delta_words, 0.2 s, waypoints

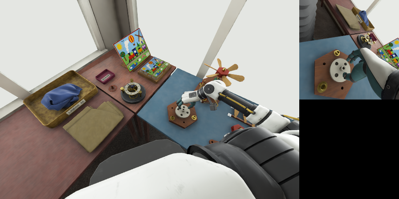R 221 636 362, 0 100 2, -99 -1 12, 40, tips 14 19 125, 24 74 125, 6 74 125, -10 40 66, -21 40 59. Base. Camera 732, 0 83 55, 100 0 0

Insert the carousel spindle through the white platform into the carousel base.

R left 1 up 1 tipaway 0 open 1t500500500i500500500m500500500r500500500l500499501 B499499500
